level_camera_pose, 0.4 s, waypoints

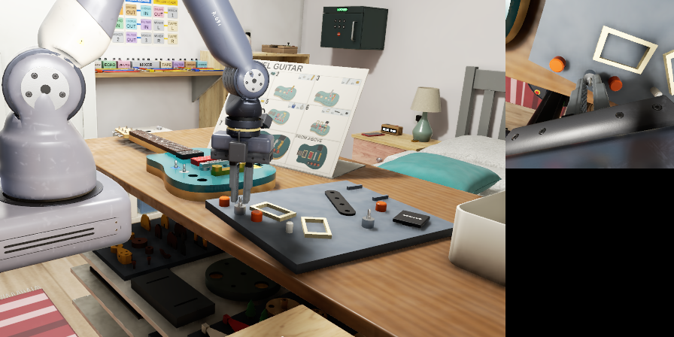R -10 301 903, 0 100 0, 98 0 -21, 12. Base. Camera 354, 1 26 97, 100 -4 0
R497575476500600500598500479012 B500500500

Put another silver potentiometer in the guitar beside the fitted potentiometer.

R498575476500600500598500479000
